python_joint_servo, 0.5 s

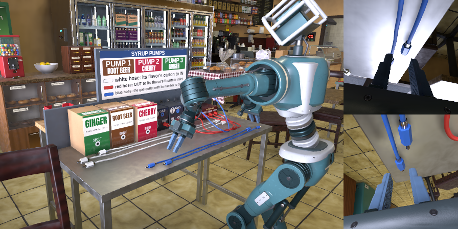R joints 94 31 -122 124 -102 98 5, 321 -226 862, 1 -57 -82, 100 0 1, 28. L joints 89 78 -118 125 -129 95 -35, 324 445 861, 1 57 -82, -100 0 -2, 28. Torso joints 389. Base. Camera -480 1197 1326, 71 -65 -27, -68 -74 2
right.servo_j([1.638, 0.538, -2.131, 2.158, -1.786, 1.712, 0.086])
right.gripper.move(0.028)
left.servo_j([1.557, 1.354, -2.053, 2.182, -2.252, 1.653, -0.609])
left.gripper.move(0.028)
torso.move(0.389)
base.move(0.000, 0.000, 0.000)

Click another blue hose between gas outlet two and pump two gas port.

right.servo_j([1.621, 0.568, -2.163, 2.155, -1.833, 1.690, 0.071])
right.gripper.move(0.022)
left.servo_j([1.529, 1.376, -2.068, 2.178, -2.289, 1.619, -0.608])
left.gripper.move(0.022)
